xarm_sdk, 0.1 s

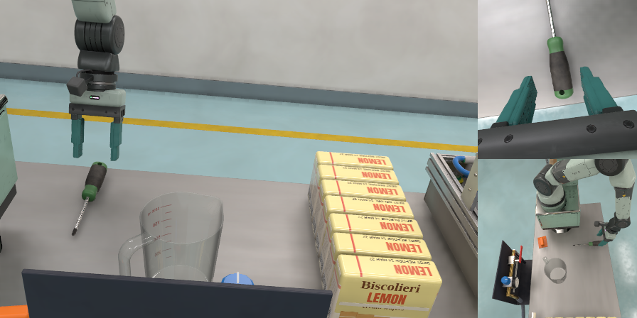R 201 242 72, 0 -34 -94, -100 1 0, 60. Camera 436 -621 617, 4 85 -53, 100 1 9
arm.set_servo_cartesian([201.1, 242.3, 72.0, -179.8, -20.2, -90.7])
arm.set_gripper_position(543)

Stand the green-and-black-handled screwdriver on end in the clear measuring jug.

arm.set_servo_cartesian([199.5, 243.6, 56.8, -179.8, -20.1, -90.4])
